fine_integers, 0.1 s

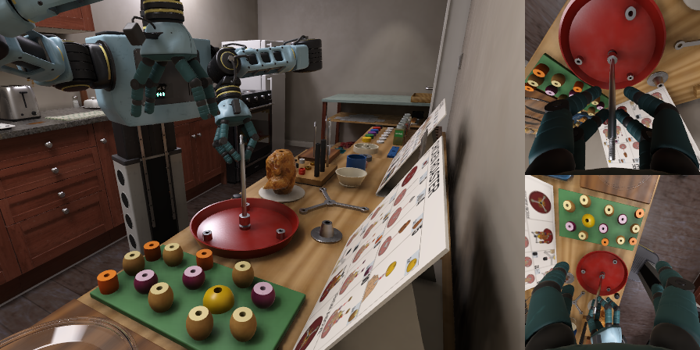R 442 -186 1126, 0 0 -100, -88 -47 0, 112, tips 19 -66 131, 19 66 131, -19 66 131, -19 -66 131. L 395 -3 992, 40 -17 -90, 39 92 0, 29, tips 19 23 131, 19 -22 131, -19 -12 132, -19 11 132. Base. Camera 930 -462 1197, -66 67 -34, 71 70 -2
44247,-18598,112611,-26913,16192,-47,11170,1856,-6597,13111,1857,6586,13115,-1857,6589,13113,-1857,-6583,13116,39525,-265,99165,5431,26494,-1183,2864,1858,2250,13114,1857,-2234,13101,-1857,-1158,13189,-1857,1101,13164,0,0,0

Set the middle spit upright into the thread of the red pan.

44253,-18578,112610,-26930,16202,-63,11170,1856,-6583,13117,1857,6567,13123,-1857,6567,13123,-1857,-6567,13123,40041,608,99219,11536,24633,-2590,2846,1858,2255,13111,1857,-2241,13095,-1857,607,12425,-1857,-561,12422,0,-4,3
